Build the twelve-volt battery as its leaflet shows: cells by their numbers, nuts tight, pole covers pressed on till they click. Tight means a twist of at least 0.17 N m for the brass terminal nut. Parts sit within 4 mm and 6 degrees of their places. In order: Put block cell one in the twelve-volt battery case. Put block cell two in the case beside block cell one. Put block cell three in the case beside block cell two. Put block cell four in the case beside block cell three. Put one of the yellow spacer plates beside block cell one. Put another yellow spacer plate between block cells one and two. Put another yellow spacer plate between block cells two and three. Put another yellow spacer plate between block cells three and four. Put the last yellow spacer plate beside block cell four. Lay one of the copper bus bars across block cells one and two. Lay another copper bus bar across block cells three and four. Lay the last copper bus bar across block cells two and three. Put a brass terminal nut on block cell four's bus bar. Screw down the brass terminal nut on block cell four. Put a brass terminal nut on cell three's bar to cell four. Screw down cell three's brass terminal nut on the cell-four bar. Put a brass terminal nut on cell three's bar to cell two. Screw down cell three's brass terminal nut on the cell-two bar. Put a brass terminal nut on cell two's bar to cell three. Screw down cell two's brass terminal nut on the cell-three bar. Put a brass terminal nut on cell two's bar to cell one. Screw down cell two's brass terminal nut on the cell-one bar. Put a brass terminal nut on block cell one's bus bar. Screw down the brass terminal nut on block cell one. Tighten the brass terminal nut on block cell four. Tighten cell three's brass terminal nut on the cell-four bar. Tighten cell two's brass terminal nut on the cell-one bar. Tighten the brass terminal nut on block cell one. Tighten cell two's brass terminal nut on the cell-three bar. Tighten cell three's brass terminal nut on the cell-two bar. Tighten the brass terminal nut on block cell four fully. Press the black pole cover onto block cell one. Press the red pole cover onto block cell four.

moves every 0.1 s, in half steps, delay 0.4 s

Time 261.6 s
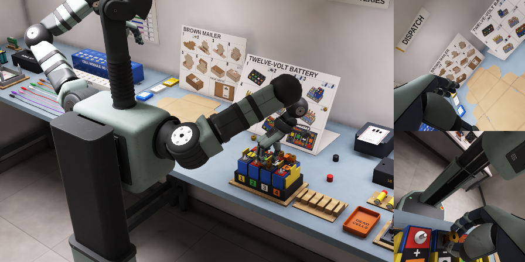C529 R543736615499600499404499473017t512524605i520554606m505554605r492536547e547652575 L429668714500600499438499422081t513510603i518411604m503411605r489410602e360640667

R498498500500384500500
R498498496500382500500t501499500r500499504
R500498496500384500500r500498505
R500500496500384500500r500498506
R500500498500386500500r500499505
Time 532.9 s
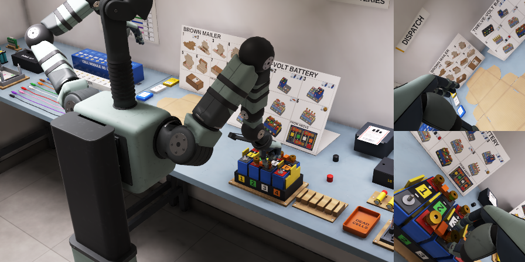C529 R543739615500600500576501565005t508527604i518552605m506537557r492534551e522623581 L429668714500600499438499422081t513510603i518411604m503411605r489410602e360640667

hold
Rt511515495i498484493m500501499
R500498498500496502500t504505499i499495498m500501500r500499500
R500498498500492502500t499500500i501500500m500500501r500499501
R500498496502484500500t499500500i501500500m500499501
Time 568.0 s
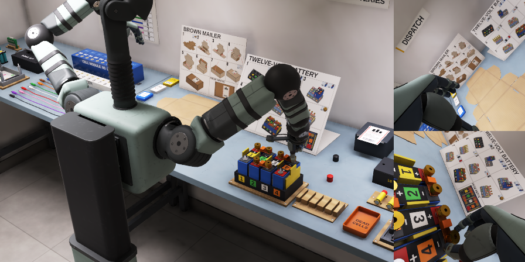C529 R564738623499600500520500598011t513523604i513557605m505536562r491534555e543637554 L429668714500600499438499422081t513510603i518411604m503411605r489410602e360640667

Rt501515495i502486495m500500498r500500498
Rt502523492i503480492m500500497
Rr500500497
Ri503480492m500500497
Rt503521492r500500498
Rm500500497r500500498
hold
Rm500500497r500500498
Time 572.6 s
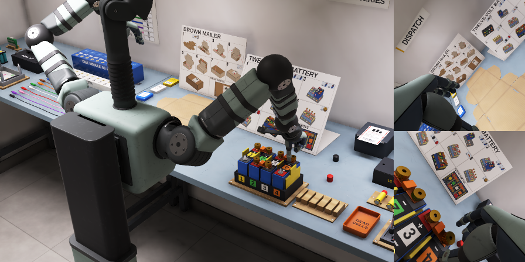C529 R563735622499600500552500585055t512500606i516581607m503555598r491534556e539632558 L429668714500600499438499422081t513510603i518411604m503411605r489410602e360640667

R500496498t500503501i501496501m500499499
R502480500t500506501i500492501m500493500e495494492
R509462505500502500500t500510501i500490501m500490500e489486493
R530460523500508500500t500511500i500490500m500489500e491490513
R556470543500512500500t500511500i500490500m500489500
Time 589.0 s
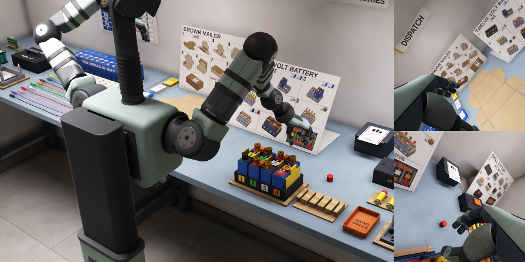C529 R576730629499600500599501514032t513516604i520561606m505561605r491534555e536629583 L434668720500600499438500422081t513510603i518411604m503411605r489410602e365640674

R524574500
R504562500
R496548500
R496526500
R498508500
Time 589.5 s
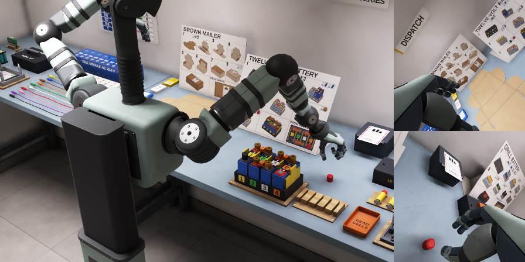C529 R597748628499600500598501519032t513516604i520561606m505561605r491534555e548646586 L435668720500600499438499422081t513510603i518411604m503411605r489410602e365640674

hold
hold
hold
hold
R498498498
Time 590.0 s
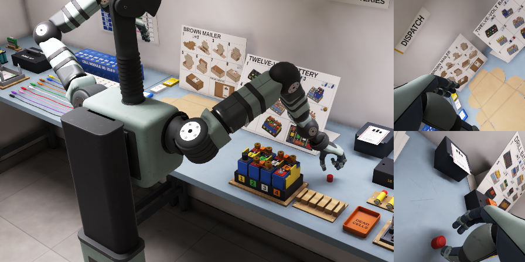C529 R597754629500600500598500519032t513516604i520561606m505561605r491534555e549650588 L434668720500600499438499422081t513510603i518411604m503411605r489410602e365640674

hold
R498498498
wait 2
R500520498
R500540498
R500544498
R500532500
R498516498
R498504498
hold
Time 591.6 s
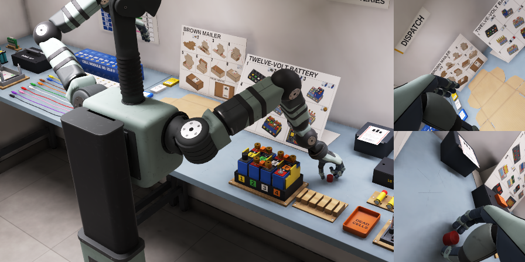C529 R597763629500600500598500519032t513516604i520561606m505561605r491534555e551657591 L434668720500600499438499422081t513510603i518411604m503411605r489410602e365640674

Rt500504500i500494500m500496500
Rt500504500i500494500m500496500
Rt500504500i500493499m500496500
Rt500499500i500498499m500496500
Rt500499500m500495500
Rt500502500i500499500m501500500
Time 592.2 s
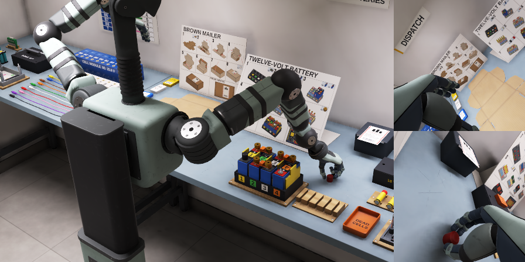C529 R597763629500600500598500519019t513523605i520553606m505556605r491534555e551657591 L434668720500600499438499422081t513510603i518411604m503411605r489410602e365640674

Rt501510498i499496499m500499499
Rt502516496i499493498m500497498r500500497
R500496498502498500500m500495498
R495472494502496500500i499492498m500494498
R487442491500490500500r500500498e497456468
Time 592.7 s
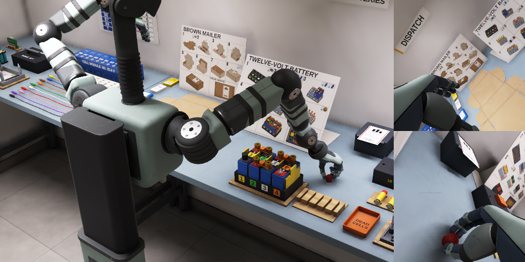C529 R597763629500600500598500519016t512522605i520550605m505552605r491534555e551657591 L434668720500600499438499422081t513510603i518411604m503411605r489410602e365640674

R466416481500474500500t501513496r500500498
R443402471500456500500i498492497m499493497r500500498
R424400461500444500500t502515496r500500498
R412404456500434500500t502516495i498491497m500492497r500501498
R405410452498428500500t502517494r500501498
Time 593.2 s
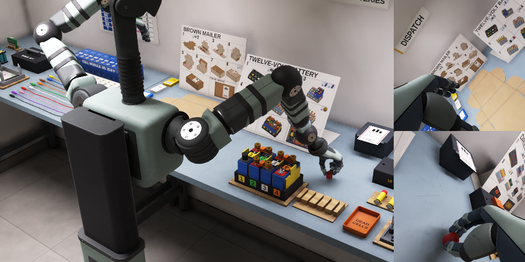C529 R596757628500600501597500523013t512525605i521549606m505553605r491534552e550652587 L434668721500600499438499422081t513510603i518411604m503411605r489410602e365640674

R405420454498428500500i498491497m500492497r500501498
R420442463500440500500
R439464473500452502500r500501499e458472458
R452474478498460502500e438444530
R456474478498464500500e427438563
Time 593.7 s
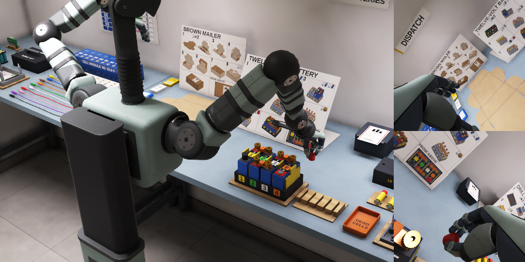C529 R575731619500600501572500569013t512525605i521549606m505553605r491535549e542629557 L434668720500600499438499422081t513510603i518411604m503411605r489410602e365640674

R450482476500462500500e448460547
R448498477502462500500e478484524
R464526479502472502500e507502535
R485550487500486502500e533518555
R498558496e542526558
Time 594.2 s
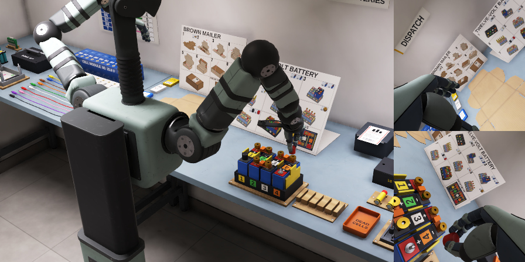C529 R558720611500600500531500595012t512525604i521549606m505553605r491536547e524616553 L434668721500600499438499422081t513510603i518411604m503411605r489410602e366640674

R500552502e542530542
R498532500
R498510496
hold
hold
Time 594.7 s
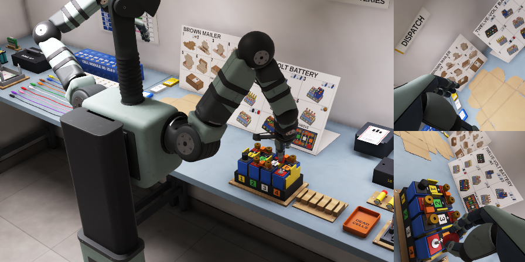C529 R551730608499600501515500599012t512525604i521549606m505553605r491536547e531620564 L434668720500600499438499422081t513510603i518411604m503411605r489410602e366640674

R498502500
hold
R500504500t503516495i497490496
R500504498
R498506496
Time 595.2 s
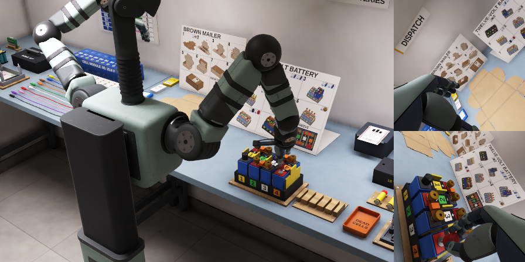C529 R551732608499600501515499599012t512525604i521549606m505553605r491536547e533621565 L434668720500600499438500422081t513510603i518411604m503411605r489410602e365640674

R498506498
R500508498
hold
R500502498
hold
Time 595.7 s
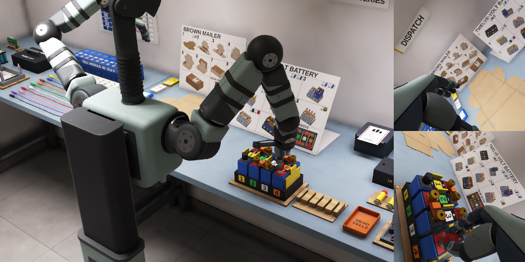C529 R551734608499600501515499599013t513525604i519549606m505552605r491536547e534622565 L434668720500600499438499422081t513510603i518411604m503411605r489410602e365640674

hold
R500508498t502520493i498489495m500491496
R500516498t502524491i498487494m500489495
R500516500i498486494
R500514498t503525490
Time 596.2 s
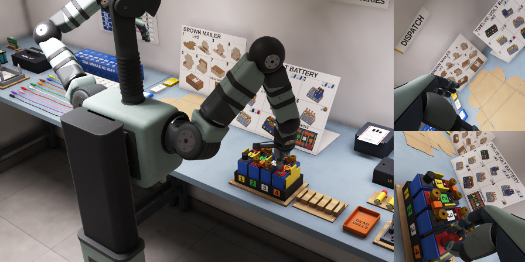C529 R551735608499600501515499599013t513525604i519549606m505552605r491536547e535623565 L434668720500600499438499422081t513510603i518411604m503411605r489410602e365640674

R500518496i498488495m499489495
R500522496
R500522498
R502524496
R502522496
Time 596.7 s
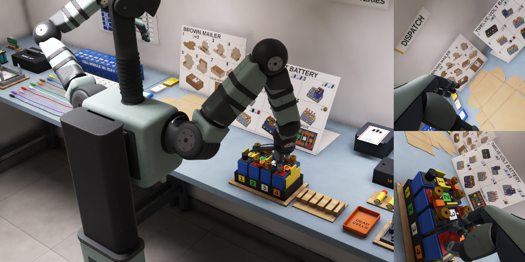C529 R551737608499600501515499599011t513525604i520547605m506552605r491536547e538626566 L434668720500600499438500422081t513510603i518411604m503411605r489410602e365640674

hold
hold
R503508494t500519493i498497499m500493498r500500499
R503500494t500516495i498498500m500494499
R504494496t499513496i499499500m500495499
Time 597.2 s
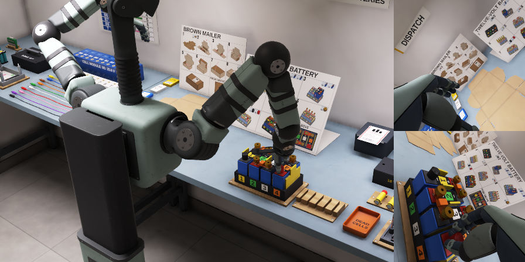C529 R550739609499600502515498599007t515527604i520542603m505551603r491536547e539627567 L434668720500600499438500422081t513510603i518411604m503411605r489410602e366640674

R504490496t499511497m500496499
R502490496t499510497i499498499
Rt499508497i499498499
Rt499507498i499497499m500495498
R502494498t499506498i499497499m500495498
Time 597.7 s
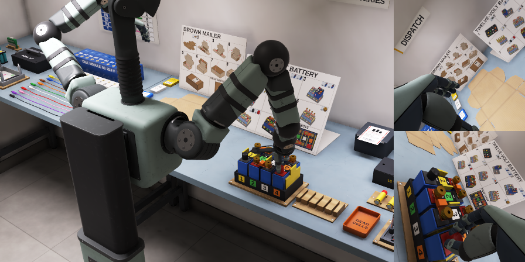C529 R550738608499600501515499599009t515527604i520545605m505552605r491536546e538626566 L434668721500600499438499422081t513510603i518411604m503411605r489410602e366640674

Rt499505499i499498499m500496499
R502496498t500502500i500499500m500499500
R502498498t500500499i500501500m500501500
R502500498t500499500
Ri500501500
Rt500499500i500501500m500501500
R502494498t500497500i500504500m500503500
R502472498t499493500i500511500m500508500r500499503
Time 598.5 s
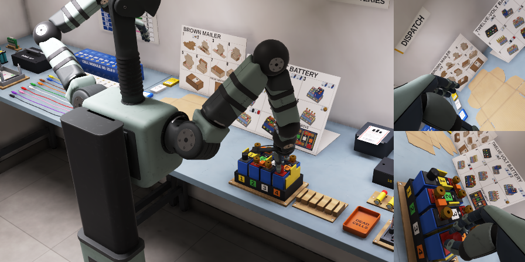C529 R550738608499600501515499599012t515526604i520547605m505554605r491536546e538626566 L434668720500600499438499422081t513510603i518411604m503411605r489410602e365640674

R502450496t499491500i500515499m500509500r500499504
R505436491t498493500i499515499m500506500r500500505e445458491
R513428485i500507500m500502500r500499505e436458508
R524414476i500501501r500499504e428460523
R531410471r500499504e430466526
R528428473e454480522
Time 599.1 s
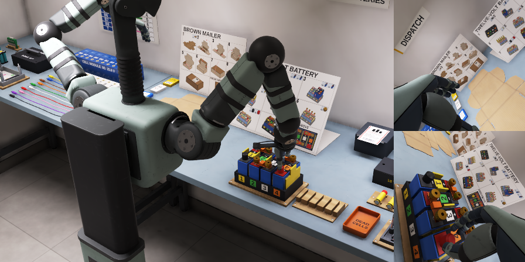C529 R551731608499600501515499599030t514519604i520559605m505563605r491535549e530619564 L434668720500600499438499422081t513510603i518411604m503411605r489410602e365640674

R522452480e476492518
R513478487e493498511
hold
hold
hold
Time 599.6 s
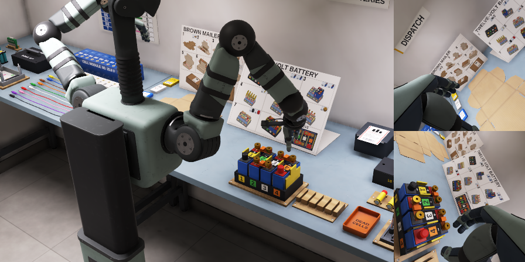C529 R558711602499600501515499599034t513516604i520563605m505563605r491534555e515612570 L434668720500600499438499422081t513510603i518411604m503411605r489410602e365640674

hold
hold
hold
hold
hold
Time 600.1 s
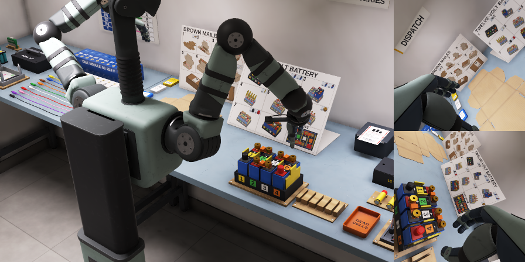C529 R559709601499600501515499599034t513516604i520563605m505563605r491534555e515612570 L434668720500600499438499422081t513510603i518411604m503411605r489410602e365640674

hold
hold
hold
hold
hold
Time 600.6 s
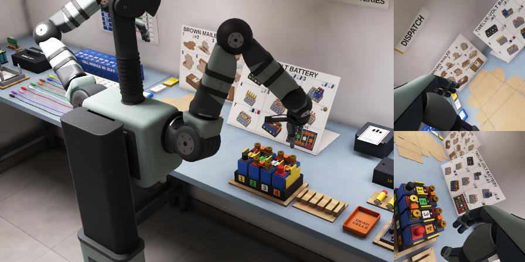C529 R559709601499600501515499599034t513516604i520563605m505563605r491534555e515612570 L434668720500600499438499422081t513510603i518411604m503411605r489410602e365640674

done
